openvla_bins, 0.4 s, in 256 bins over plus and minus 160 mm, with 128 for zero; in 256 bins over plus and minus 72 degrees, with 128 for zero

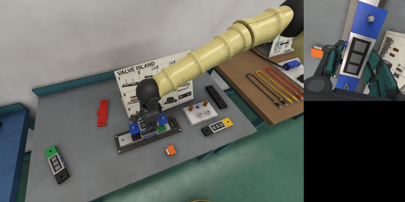R -14 104 630, -2 58 81, -35 -77 54, 51. Base. Camera 1544, 2 -58 -82

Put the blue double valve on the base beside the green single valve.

127 152 162 128 128 128 93 128 128 128
